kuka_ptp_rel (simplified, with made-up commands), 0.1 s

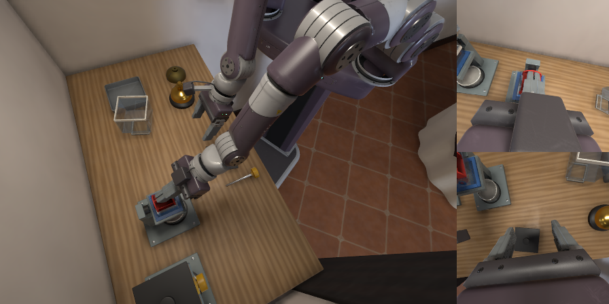R joints -23 0 74 78 120 -22 105, 436 -110 184, 36 -20 -91, -45 -89 2, 74. L joints -19 59 18 74 -14 -26 9, 661 -45 182, 73 -37 -57, -45 -90 0, 1. Torso joints 821. Base. Camera 703 151 757, -39 -23 -89, -62 78 7

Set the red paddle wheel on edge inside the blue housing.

L: PTP_REL {A1 -0.01, A2 0.40, A3 0.04, A4 -0.28, A5 0.10, A6 -0.16, A7 -0.10}
L: GRIP(3.0)
